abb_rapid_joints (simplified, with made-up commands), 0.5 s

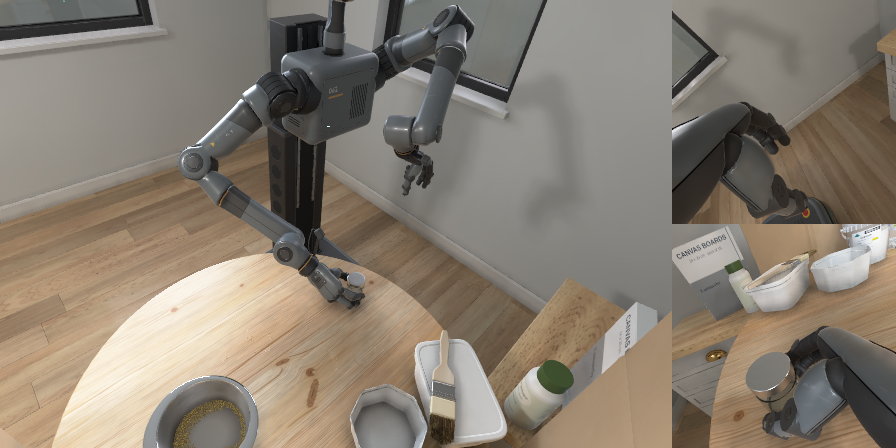R joints -19 57 -24 110 19 -6 95, 487 -273 24, 31 76 -56, 90 -42 -7, 48, tips 15 13 124, 26 76 125, 6 78 125, -14 43 57. L joints 127 23 -117 88 -59 90 -22, 441 -12 242, 2 -3 -100, -1 -100 3, 58, tips 17 -9 124, 27 -84 125, 6 -84 124, -13 -40 66. Torso joints 623. Camera 904 -822 846, -52 55 -65, 68 73 8
T_ROB_R: MoveAbsJ [-18.9,57.2,-24.2,110.1,19.3,-6.2,94.7], v10, fine, tool0;
T_ROB_R: g_MoveTo 48.0;
T_ROB_R: Set_thumb [15.5,12.6,123.7];
T_ROB_R: Set_index [26.2,76.0,124.9];
T_ROB_R: Set_middle [5.6,78.1,124.5];
T_ROB_R: Set_ring [-13.6,42.9,56.7];
T_ROB_L: MoveAbsJ [127.0,23.0,-116.8,87.9,-58.6,90.0,-22.0], v10, fine, tool0;
T_ROB_L: g_MoveTo 57.8;
T_ROB_L: Set_thumb [16.9,-9.4,123.5];
T_ROB_L: Set_index [26.9,-83.7,124.6];
T_ROB_L: Set_middle [5.6,-83.8,124.2];
T_ROB_L: Set_ring [-13.1,-40.2,66.4];
Set_torso [623.4];

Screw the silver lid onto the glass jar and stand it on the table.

T_ROB_R: MoveAbsJ [-18.7,57.3,-24.4,109.9,19.5,-6.3,94.7], v10, fine, tool0;
T_ROB_R: g_MoveTo 79.6;
T_ROB_R: Set_thumb [16.5,0.9,123.5];
T_ROB_R: Set_index [27.4,91.2,124.9];
T_ROB_R: Set_middle [5.6,103.9,123.1];
T_ROB_R: Set_ring [-13.4,40.9,64.9];
T_ROB_L: MoveAbsJ [126.9,23.0,-116.8,87.7,-58.6,90.1,-22.1], v10, fine, tool0;
T_ROB_L: Set_thumb [16.9,-8.7,123.8];
T_ROB_L: Set_index [27.0,-83.9,124.3];
T_ROB_L: Set_middle [5.6,-84.4,124.3];
T_ROB_L: Set_ring [-13.3,-39.9,66.1];
